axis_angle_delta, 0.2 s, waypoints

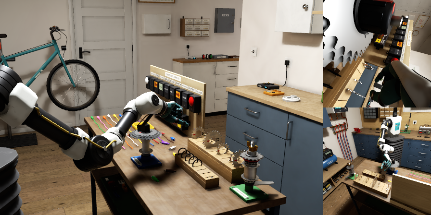R 602 -590 165, 26 -83 -50, 94 33 -6, 11, tips 15 28 124, 15 65 126, 6 43 74, -10 40 66, -21 39 60. Base. Camera -719 -766 581, 95 20 -25, 20 -98 1

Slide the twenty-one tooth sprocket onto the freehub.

position: -0.8 -3.0 -1.2; rotation: 0.39 -0.09 0.91 10.4; gripper: 1.1; thumb: 0.0 0.0 0.0; index: 0.0 0.0 0.0; middle: 0.0 0.0 0.1; ring: 0.0 0.0 0.0; little: 0.0 0.1 0.0
base: 0.0 0.0 0.0
